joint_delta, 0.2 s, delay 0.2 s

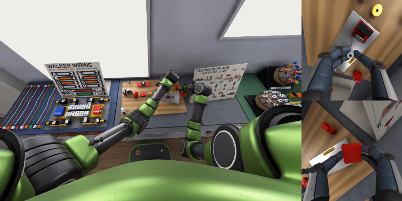R joints 19 0 119 36 -84 117, 529 -309 830, 28 -9 -95, -68 -72 -13, 37, tips 0 -26 144, 12 28 146, -12 28 146. L joints -42 36 68 -30 -82 -128, 582 -158 814, -5 0 -100, 98 21 -5, 3, tips 0 11 145, 12 -10 145, -12 -9 145. Torso joints 534. Base. Camera 99 -8 1523, 49 -4 -87, -8 -100 0

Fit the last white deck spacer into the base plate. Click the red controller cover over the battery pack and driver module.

R500500500500500500485t500530488i500471489m500471489 L501493455495545526497t500490496i500509496m500509496
